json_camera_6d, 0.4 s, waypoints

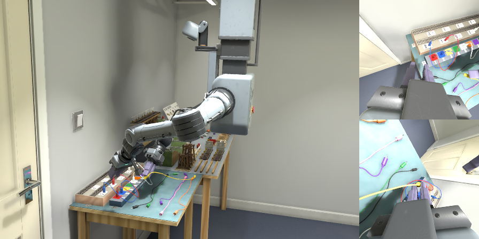R -162 270 1678, -38 81 -45, -45 -58 -68, 10. L -289 240 1506, -48 65 58, 69 -12 71, 22. Base. Camera 735, 3 -98 -20
{"right": {"position": [-0.162, 0.270, 1.678], "rotation": [0.811, 0.058, -0.582, -0.446, -0.583, -0.679], "gripper": 0.010}, "left": {"position": [-0.289, 0.240, 1.506], "rotation": [-0.532, -0.749, 0.395, 0.694, -0.119, 0.710], "gripper": 0.022}, "base": [0.000, 0.000, 0.000]}

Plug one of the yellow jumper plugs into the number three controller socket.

{"right": {"position": [-0.209, 0.263, 1.712], "rotation": [0.251, -0.251, -0.935, -0.881, -0.459, -0.113], "gripper": 0.000}, "left": {"position": [-0.289, 0.240, 1.506], "rotation": [-0.532, -0.749, 0.395, 0.694, -0.119, 0.710], "gripper": 0.022}, "base": [0.000, 0.000, 0.000]}
